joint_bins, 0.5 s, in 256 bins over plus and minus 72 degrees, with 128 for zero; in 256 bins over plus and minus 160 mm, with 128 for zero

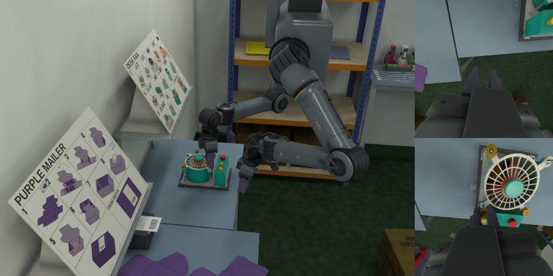R joints 0 -2 -44 98 -7 -99 32, 319 41 124, 0 0 -100, 31 -95 0, 17. L joints -47 37 -23 136 0 -69 28, 167 204 135, 21 -5 -98, -25 -97 -1, 27. Torso joints 602. Base. Camera 101 1527 1134, 13 -85 -51, -99 -15 0

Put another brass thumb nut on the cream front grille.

128 128 128 126 128 129 128 29 128 128 128 128 128 128 128 73 128 128 128 128
